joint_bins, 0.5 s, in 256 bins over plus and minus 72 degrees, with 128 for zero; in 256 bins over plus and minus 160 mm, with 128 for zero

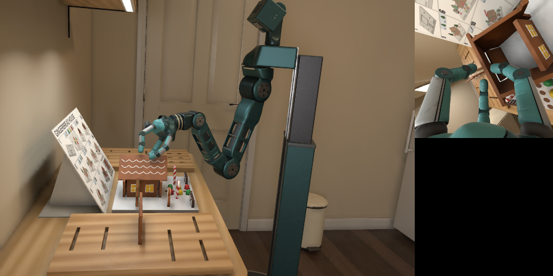R joints -41 13 135 4 -62 -158, 419 363 158, 34 69 -64, -71 -26 -66, 31, tips 0 -24 152, 21 12 152, -21 12 152. Torso joints 605. Base. Camera 64 1557 513, 12 -97 -22, -99 -14 7

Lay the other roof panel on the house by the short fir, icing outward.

117 157 122 111 90 132 58 128 128 128 128 128 128 128 128 128 128 128 128 128
